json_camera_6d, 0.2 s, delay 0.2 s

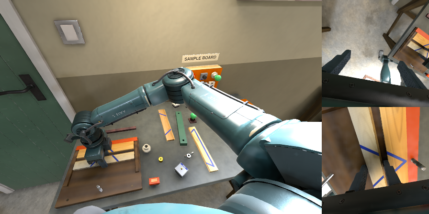R -225 211 504, 0 78 63, -20 -62 76, 39. L -511 93 236, 0 78 63, 88 -30 37, 110. Base. Head -28 39. Camera 509, 0 -78 -63
{"right": {"position": [-0.225, 0.211, 0.504], "rotation": [-0.980, 0.127, -0.154, -0.200, -0.619, 0.760], "gripper": 0.039}, "left": {"position": [-0.511, 0.093, 0.236], "rotation": [-0.478, -0.554, 0.682, 0.878, -0.301, 0.371], "gripper": 0.110}, "base": [0.000, 0.000, 0.000], "head": [-0.497, 0.681]}

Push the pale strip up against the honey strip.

{"right": {"position": [-0.225, 0.207, 0.498], "rotation": [-0.980, 0.125, -0.155, -0.195, -0.766, 0.613], "gripper": 0.039}, "left": {"position": [-0.511, 0.093, 0.236], "rotation": [-0.478, -0.554, 0.682, 0.878, -0.301, 0.371], "gripper": 0.110}, "base": [0.000, 0.000, 0.000], "head": [-0.496, 0.681]}
